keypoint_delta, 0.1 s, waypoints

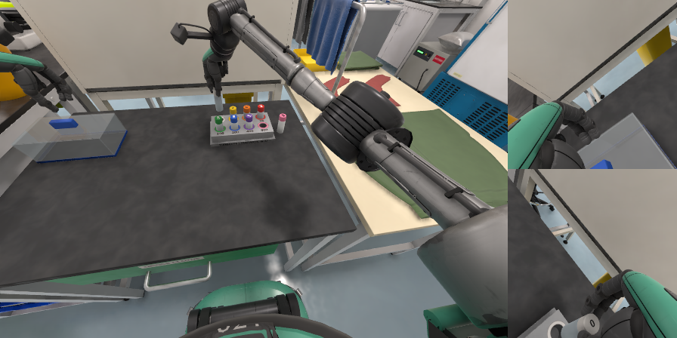R -116 273 540, 0 100 -2, -49 1 87, 17, tips 15 30 124, 24 60 125, 6 62 125, -10 43 56, -22 42 51. L -526 259 430, 1 100 1, 14 1 -99, 39, tips 15 -20 124, 24 -74 125, 7 -74 125, -10 -41 66, -21 -39 59. Base. Head -8 42. Camera 1248, 2 78 62, 100 -2 0

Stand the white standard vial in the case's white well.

R495529500492500514507500488t502515496i498491497m500493497r500500500l501499501 L465511498501500495499499504t500500500i500500500m500500500r500500500l500500500 B500500500 E500501
